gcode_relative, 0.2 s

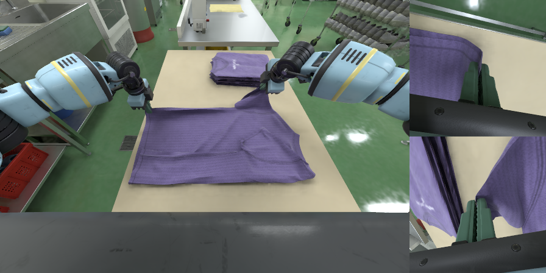R 713 -253 918, 58 0 -82, -82 -1 -58, 2. L 633 242 858, 16 -1 -99, 99 0 16, 3. Base. Head 0 55. Camera 190 0 1288, 57 0 -82, 0 -100 0

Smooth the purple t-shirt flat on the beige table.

T1 G91 G1 X-31.4 Y-0.7 Z8.1 A0.0 B0.2 C0.0 S0.0
T2 G91 G1 X-11.9 Y0.4 Z3.9 A0.1 B-1.6 C0.0 S0.0
